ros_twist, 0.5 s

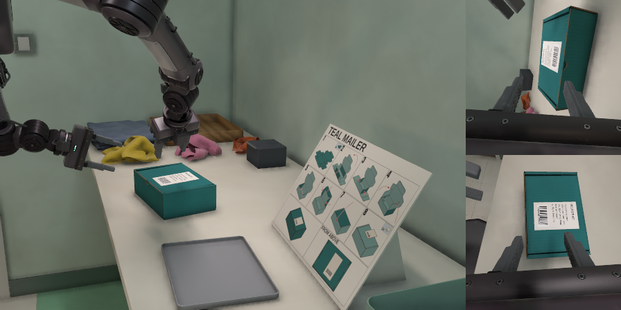R 479 -121 187, 16 60 -78, 99 -8 14, 60. L 374 10 153, 91 -22 -34, -34 3 -94, 60. Base. Camera -102 -1260 535, 54 79 -27, 83 -56 1

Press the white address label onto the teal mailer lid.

right_twist: {linear: {x: -0.002, y: -0.003, z: 0.004}, angular: {x: 0.00, y: 0.00, z: 0.00}}
right_gripper: {position: 0.060}
left_twist: {linear: {x: 0.002, y: 0.001, z: -0.001}, angular: {x: 0.00, y: 0.00, z: 0.00}}
left_gripper: {position: 0.060}
cmd_vel: {linear: {x: 0.000, y: 0.000}, angular: {z: 0.000}}
